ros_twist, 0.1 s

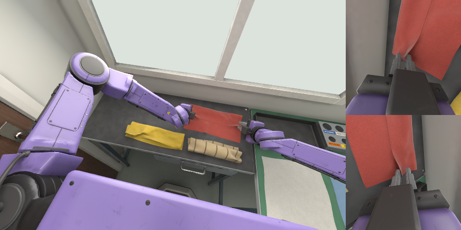R 522 -259 831, 65 20 -73, 75 -1 67, 16. L 550 13 831, 65 -21 -73, -74 1 -67, 16. Base. Head 12 58. Camera 118 14 1478, 52 11 -85, 21 -98 0

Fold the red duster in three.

right_twist: {linear: {x: -0.034, y: -0.025, z: 0.042}, angular: {x: -0.05, y: 0.22, z: -0.07}}
right_gripper: {position: 0.016}
left_twist: {linear: {x: -0.036, y: 0.025, z: 0.041}, angular: {x: 0.07, y: 0.20, z: 0.07}}
left_gripper: {position: 0.016}
cmd_vel: {linear: {x: 0.000, y: 0.000}, angular: {z: 0.00}}
head: {pan: 0.00, tilt: 0.00}
